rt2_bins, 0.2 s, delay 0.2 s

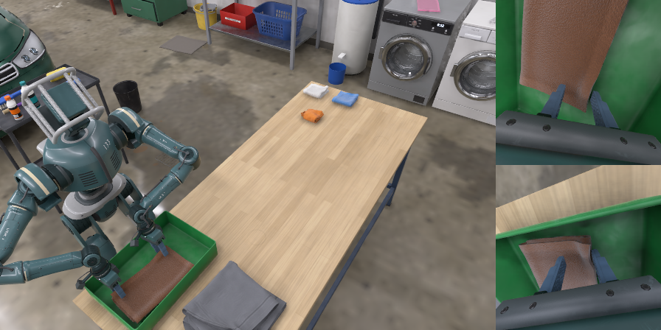R 400 -250 48, 27 0 -96, -96 -1 -27, 46. L 404 -26 48, 34 -1 -94, -94 -1 -34, 46. Base. Camera 1247 -454 1350, -45 56 -69, 80 60 -4

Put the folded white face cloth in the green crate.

0 127 127 135 128 129 128 148 127 128 134 128 131 128 148 128 128 128
